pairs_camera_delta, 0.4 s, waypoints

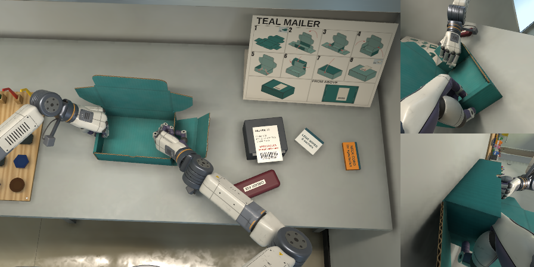R -88 -14 1434, 12 -64 76, -99 -11 6, 10, tips 17 29 106, 18 65 108, 6 43 74, -10 40 66, -22 39 60. L -311 3 1420, 6 34 94, -99 -6 8, 0, tips 16 -34 124, 17 -54 123, 7 -45 60, -10 -43 56, -22 -42 51. Base. Camera 2201, 0 -34 -94

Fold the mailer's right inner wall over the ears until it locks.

R: position x=+2 y=+0 z=-9 rotation rx=-0.1 ry=+0.0 rz=+0.0 grip=+1 thumb thumb_x=+0 thumb_y=-1 thumb_z=+0 index index_x=+0 index_y=+0 index_z=+0 middle middle_x=+0 middle_y=+0 middle_z=+0 ring ring_x=+0 ring_y=+0 ring_z=+0 little little_x=+0 little_y=-1 little_z=+0 | L: position x=-1 y=+3 z=+9 rotation rx=-0.6 ry=-0.3 rz=+0.2 grip=-1 thumb thumb_x=+1 thumb_y=-17 thumb_z=-6 index index_x=+2 index_y=+10 index_z=-4 middle middle_x=+0 middle_y=+1 middle_z=+3 ring ring_x=+0 ring_y=+0 ring_z=+0 little little_x=+0 little_y=+0 little_z=+0
